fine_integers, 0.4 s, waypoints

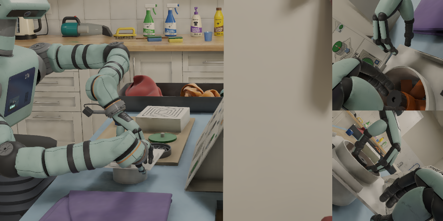R 595 -223 872, 4 49 -87, 7 87 50, 22, tips 13 22 105, 18 56 105, 3 57 105. L 531 -142 883, 0 0 -100, -97 25 0, 28, tips 13 -18 104, 17 -60 105, 3 -59 105. Base. Camera 953 -1605 1400, -20 95 -25, 98 20 -2
59503,-22317,87215,1242,30127,8002,2199,1291,2192,10482,1772,5624,10543,345,5679,10499,53061,-14175,88279,19152,-24855,-5,2848,1334,-1849,10448,1749,-5980,10524,317,-5934,10513,0,0,0

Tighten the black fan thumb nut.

59508,-22316,87223,1333,30186,7976,2230,1242,2247,10465,1770,5642,10547,348,5684,10496,53059,-14216,88166,27438,-15452,-20,2756,1400,-1904,10440,1755,-5971,10520,317,-5812,10422,3,-7,-6
